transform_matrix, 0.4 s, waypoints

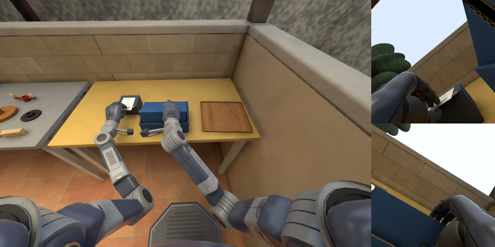R 551 74 130, 62 16 -77, 78 -1 63, 56, tips 15 9 124, 21 79 126, 4 81 126, -13 80 122, -27 76 109. L 647 331 80, 82 1 -58, -58 0 -82, 8, tips 15 -35 125, 21 -56 126, 4 -59 126, -12 -61 121, -28 -60 110. Base. Head -2 50. Camera 109 -2 582, 64 -3 -77, -4 -100 0
right matrix: -0.088 0.776 0.624 0.551 0.987 -0.014 0.158 0.074 0.132 0.630 -0.765 0.130; gripper: 0.056; thumb: 0.015 0.009 0.124; index: 0.021 0.079 0.126; middle: 0.004 0.081 0.126; ring: -0.013 0.080 0.122; little: -0.027 0.076 0.109
left matrix: 0.010 -0.575 0.818 0.647 -1.000 -0.003 0.010 0.331 -0.004 -0.818 -0.575 0.080; gripper: 0.008; thumb: 0.015 -0.035 0.125; index: 0.021 -0.056 0.126; middle: 0.004 -0.059 0.126; ring: -0.012 -0.061 0.121; little: -0.028 -0.060 0.110
base: 0.000 0.000 0.000
head: -0.043 0.879

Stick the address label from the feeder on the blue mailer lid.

right matrix: -0.076 0.854 0.515 0.543 0.986 -0.012 0.165 0.074 0.147 0.521 -0.841 0.126; gripper: 0.073; thumb: 0.015 0.003 0.124; index: 0.021 0.090 0.126; middle: 0.004 0.091 0.124; ring: -0.013 0.091 0.121; little: -0.027 0.090 0.109
left matrix: 0.010 -0.576 0.818 0.647 -1.000 -0.003 0.010 0.331 -0.003 -0.818 -0.576 0.080; gripper: 0.000; thumb: 0.015 -0.041 0.123; index: 0.021 -0.048 0.125; middle: 0.004 -0.054 0.125; ring: -0.012 -0.051 0.121; little: -0.028 -0.049 0.110
head: -0.045 0.879
